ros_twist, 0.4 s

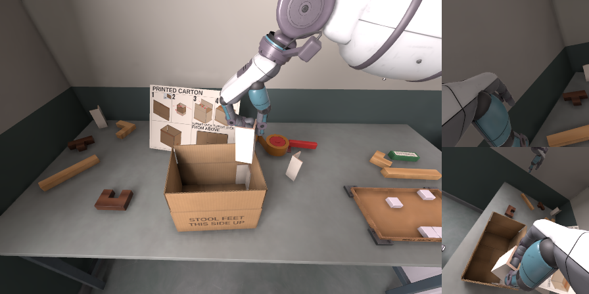R 562 -118 1143, -5 -22 -97, 29 93 -22, 0, tips 23 29 155, 29 50 140, 8 48 133. L 662 604 1099, 17 15 -97, -59 -78 -22, 46, tips 21 -13 153, 21 -103 155, 8 -54 92. Base. Head -7 43. Camera 212 -10 1415, 73 -9 -68, -12 -99 0

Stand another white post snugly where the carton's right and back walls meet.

right_twist: {linear: {x: -0.100, y: 0.074, z: -0.003}, angular: {x: 0.00, y: 0.00, z: 0.54}}
right_gripper: {position: 0.000}
right_thumb: {thumb_x: 0.000, thumb_y: 0.000, thumb_z: 0.000}
right_index: {index_x: 0.000, index_y: 0.000, index_z: 0.000}
right_middle: {middle_x: 0.000, middle_y: 0.000, middle_z: 0.000}
left_twist: {linear: {x: 0.000, y: 0.000, z: 0.000}, angular: {x: 0.00, y: 0.00, z: 0.00}}
left_gripper: {position: 0.046}
left_thumb: {thumb_x: 0.000, thumb_y: 0.000, thumb_z: 0.000}
left_index: {index_x: 0.000, index_y: 0.000, index_z: 0.000}
left_middle: {middle_x: 0.000, middle_y: 0.000, middle_z: 0.000}
cmd_vel: {linear: {x: 0.000, y: 0.000}, angular: {z: 0.000}}
head: {pan: 0.00, tilt: 0.00}
